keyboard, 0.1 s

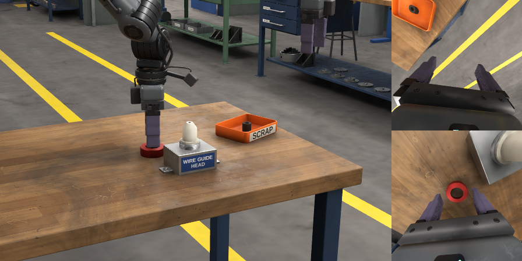R -96 448 1346, 0 100 0, 11 0 -99, 71. L 298 289 1597, 0 100 0, 46 0 89, 94. Base. Camera 491, 0 31 95, 100 0 0

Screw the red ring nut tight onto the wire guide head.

R> d1 f8 w1
